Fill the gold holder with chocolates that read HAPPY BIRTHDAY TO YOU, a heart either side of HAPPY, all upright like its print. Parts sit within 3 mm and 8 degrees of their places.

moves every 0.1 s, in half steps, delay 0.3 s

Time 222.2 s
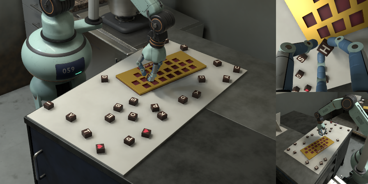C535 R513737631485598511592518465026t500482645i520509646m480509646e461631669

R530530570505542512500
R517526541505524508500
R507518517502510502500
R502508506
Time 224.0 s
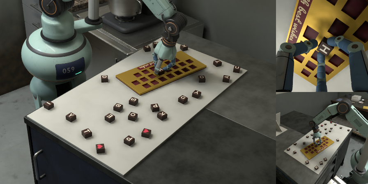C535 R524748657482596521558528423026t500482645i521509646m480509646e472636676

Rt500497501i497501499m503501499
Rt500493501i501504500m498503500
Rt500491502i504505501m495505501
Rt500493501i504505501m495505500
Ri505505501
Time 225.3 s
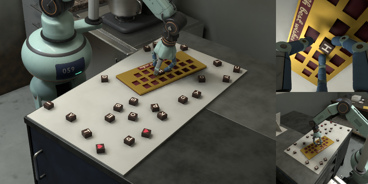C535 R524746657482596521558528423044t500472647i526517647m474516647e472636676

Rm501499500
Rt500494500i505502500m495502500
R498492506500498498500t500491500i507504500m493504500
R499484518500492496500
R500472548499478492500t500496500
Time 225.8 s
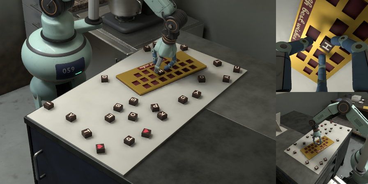C535 R524745657482596521558528423042t500471647i525515647m475515647e471635677

R498466578497464486500
R494472607497450482500
R494484627496440480500
R497494635494434480500
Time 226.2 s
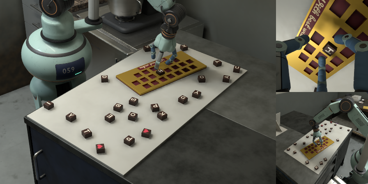C535 R524741664484597519567525430058t500463647i532518647m468519647e469631680

R497502637495434482500
R495510635493436485500
R494518629493438487500
R496526603493450491500
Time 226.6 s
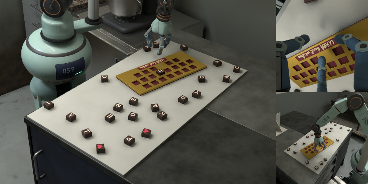C535 R523738691492599509594510466058t500463647i532519647m468519647e463620696

R498534576495462492500
R499530542498478496500
R499520518
R500508504
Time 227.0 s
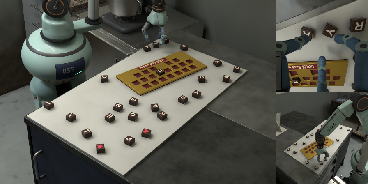C535 R522742716499600501600501507058t500463647i532519647m468519647e461618709

R500502500502500500500
hold
hold
R504506502t500505500i495497500m505497500
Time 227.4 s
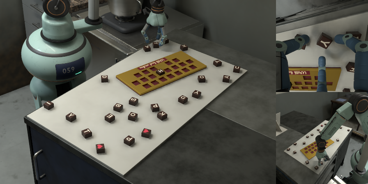C535 R522746720500600500599500514058t500463647i532519647m468519647e464619712

R508512505
R506516506t500502500i498499500m502499500
R504516504t500504499i495497498m505497498
R502514502t500501500i499499500m501499500
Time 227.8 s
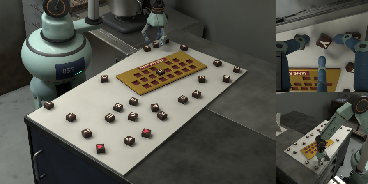C535 R523747720500600500599500514054t500465647i530517647m470518647e464620712

R500510500t500504499i495497498m506497498
R500506500t500500501i501501501m499500501
hold
hold
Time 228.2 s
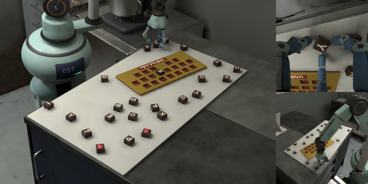C535 R524750721500600500599500514046t500469646i526515646m473515646e467622713

Rm499501500
Rt500506500i496497500m505498500
Ri491495500
Rt500506500i495497500
Rt500506500i495497500m505497500
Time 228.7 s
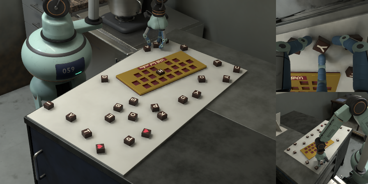C535 R524750721500600500599500514047t500469647i527516647m473515647e467622713

Ri497498500m504497500
Rt500504498i495497498m504497498
Rt500504497i493496497m506496497
Rt500504498
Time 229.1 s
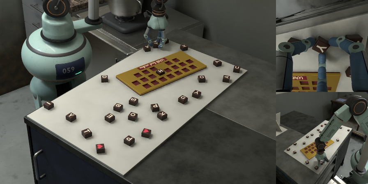C535 R524750721500600500599500514033t500476647i521512647m479513647e467622713

Ri495497498m505497498
hold
Rm505498498
R500496500
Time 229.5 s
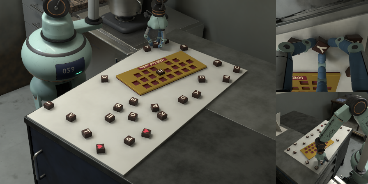C535 R524750721500600500599500514030t500477646i519511646m479512646e467622713

R500484500t500503499m504498499
R500470496i496498499
R497456484500506500500
R497448468500516500500
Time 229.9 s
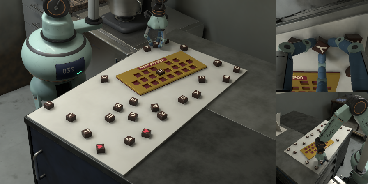C535 R524750721500600500599500514030t500477646i519511646m479512646e467622713

R493458442498530500500i496498498m504498498
R491474416498542500500
R492488398500552500500
R489496391500556500500
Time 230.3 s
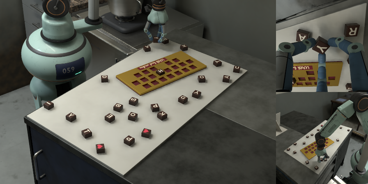C535 R523740716500600500600500506030t500477646i520511647m479512647e461618711

R489500389500556500500
R489502389498558500500
R490506394498556500500
R490512396498554500500
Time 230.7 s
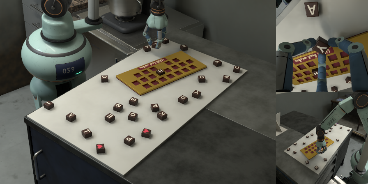C535 R521738694501600501594500467030t500477646i520511646m479512646e457616702

R491522414500544500500i495498498m505497498
R495530436500532500500
R497526464498518500500i496499499m504498499
R499516486
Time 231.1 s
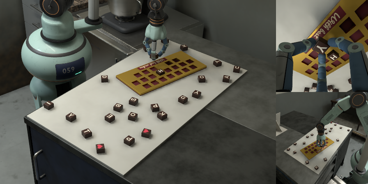C535 R519740671501600501574500432030t500477646i520511646m479512646e457618692

R500508498498502498500
Rt500502499
hold
hold
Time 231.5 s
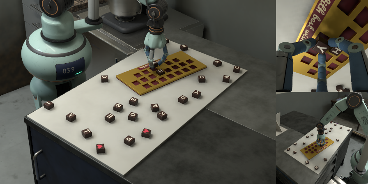C535 R518744664501600500565500424031t500477646i519512646m479512647e460621687

R502504502500498500500
R504508504498496500500
R504514502
R502516502
R500514500
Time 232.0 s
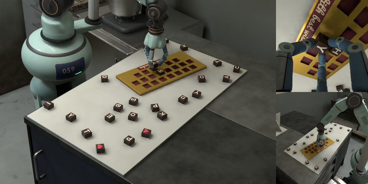C535 R518745665501600500565499424031t500477646i519512647m479512647e460621687

R500512500
R500508500
hold
hold
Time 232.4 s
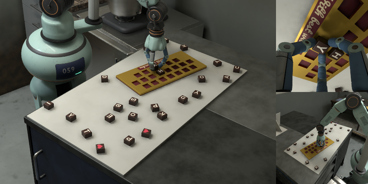C535 R519748665501600499566499425031t500477646i519512647m479512647e462622687

Rt500501500i498499499m502499499
Rt500499500i499500500m501500500
Rt500498500i502501500m498501500
Rt500495500i504502500m496502500
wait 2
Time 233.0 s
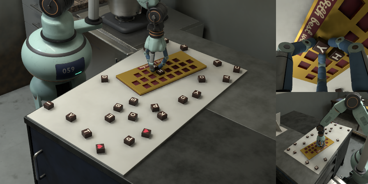C535 R519749665501600499566498425031t500477646i520512647m479512646e462623687

Rm498501500
Rm498501500
hold
Rm500501500
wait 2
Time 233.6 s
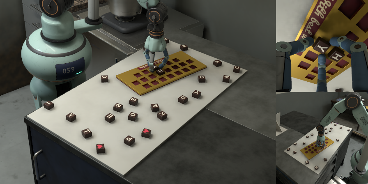C535 R519749665501600499566499425040t500472646i523513646m474515646e462623687

R500488500t500489500i510506500m493504500
R498474496t500487500
R495460484t500492500i508504500m494503500
R491454467
R485462437502502500500
R477476410502504500500t500501500
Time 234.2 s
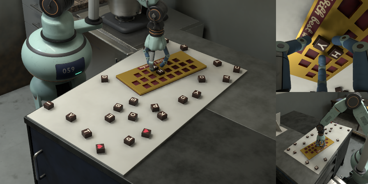C535 R519746665501600499566498425053t500464646i529517647m470517646e461621687

R469490392
R469498384500504502500
R468500380
R468502380498504500500
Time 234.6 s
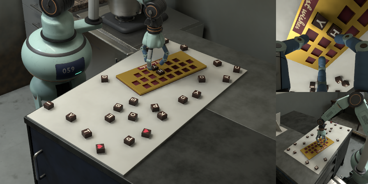C535 R516738652502600500565499424059t500462646i532518647m468519646e456620683

R466502380498504500500
R469500382498504500500
R468500380498504500500
R468502380498504502500
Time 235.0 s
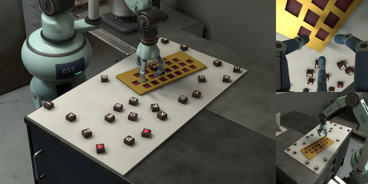C535 R508738626501600501563500423059t500463646i532518647m468519646e454624672

R469508382
R469516390500504500500
R475526408
R482532431498502500500
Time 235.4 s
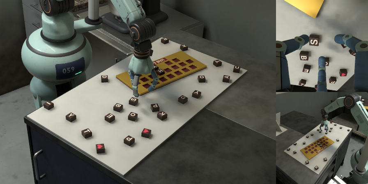C535 R501738600500600500561500421059t500463646i532518647m468519646e453632659

R491528463
R497518486
R500508496
hold
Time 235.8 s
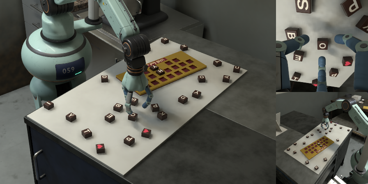C535 R496743580500600501559501419059t500463646i532518647m468519646e452644647

R500500500
hold
R500502502t500506500i495497500m505497500
R498514502t500512500i490494500m510494500
R498524502t500512500i490494500m510494500
